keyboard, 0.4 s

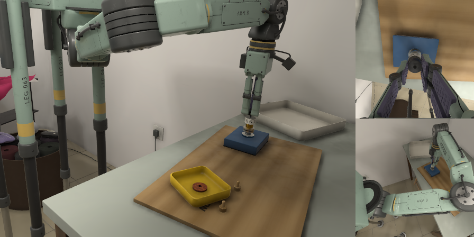R 216 230 748, 0 100 0, -46 0 -89, 23. Base. Camera 348, 2 35 94, 100 -7 0

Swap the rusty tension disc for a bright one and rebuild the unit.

> d1 f4 e11 x10
